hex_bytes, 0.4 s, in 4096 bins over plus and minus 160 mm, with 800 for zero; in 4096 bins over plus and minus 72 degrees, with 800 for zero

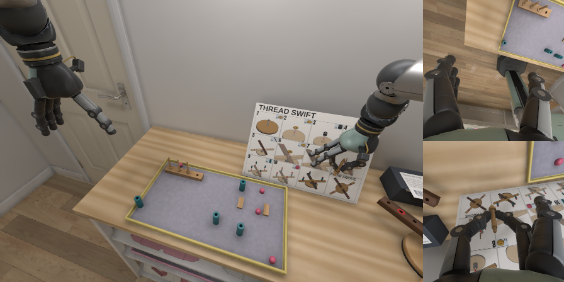R 418 456 421, -5 100 2, -93 -6 37, 3, tips 0 -12 145, 23 78 145, 0 9 147, -23 86 142. L -315 259 368, 0 100 0, 99 0 -12, 126, tips 0 76 145, 23 -74 147, 0 -74 147, -23 -74 147. Base. Camera 614, 0 64 77, 100 0 0

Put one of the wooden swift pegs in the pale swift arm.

7FD7EB807800800800FFF8008008008008008008008008008008008007F98137F88048018000008008008008008008008008008008008008007A031671B
